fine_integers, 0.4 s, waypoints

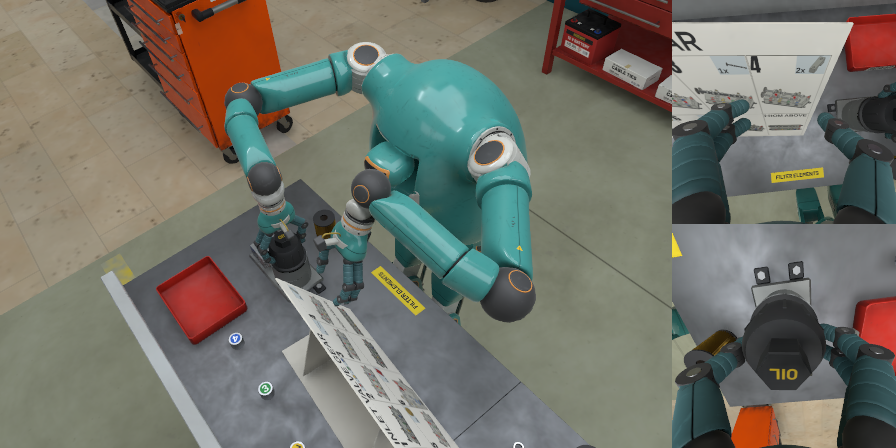R 439 -34 127, -1 0 -100, 100 -2 -1, 71, tips 0 -45 145, 12 43 146, -12 43 146. L 441 203 247, 47 -4 -88, -9 -100 -1, 75, tips 0 47 145, 12 -46 147, -12 -46 147. Base. Camera 716 828 1202, -29 -59 -75, -83 55 -11
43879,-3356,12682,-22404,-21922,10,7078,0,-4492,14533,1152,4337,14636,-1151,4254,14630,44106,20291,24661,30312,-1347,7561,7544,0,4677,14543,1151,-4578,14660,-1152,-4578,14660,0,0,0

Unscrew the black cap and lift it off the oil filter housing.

43982,-3287,12999,-10191,-29654,-63,5628,0,-1169,13748,1152,1638,14177,-1151,1749,14172,44108,20292,24678,30308,-1351,7569,7542,0,4692,14539,1151,-4570,14669,-1152,-4570,14669,-13,11,1
